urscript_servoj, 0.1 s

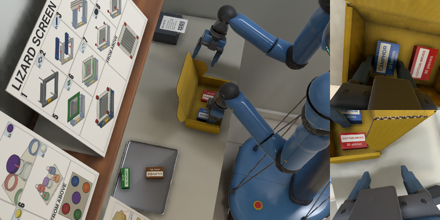R joints 12 1 112 29 -100 -98, 484 -194 979, 28 43 -86, 95 0 31, 76. L joints -36 -4 108 -8 -92 35, 401 18 901, 24 0 -97, -1 -100 0, 62. Torso joints 777. Base. Camera 320 837 2506, 15 -44 -89, -96 -26 -3
servoj([0.2170, 0.0207, 1.9564, 0.5144, -1.7491, -1.7069]) # right
rq_move(48) # right
servoj([-0.6361, -0.0639, 1.8794, -0.1420, -1.6129, 0.6078]) # left
rq_move(88) # left
set_torso([0.777])
set_base([0.000, 0.000, 0.0000])

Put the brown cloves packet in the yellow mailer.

servoj([-0.6364, -0.0634, 1.8926, -0.1422, -1.6265, 0.6062]) # left
set_base([0.000, 0.000, 0.0001])
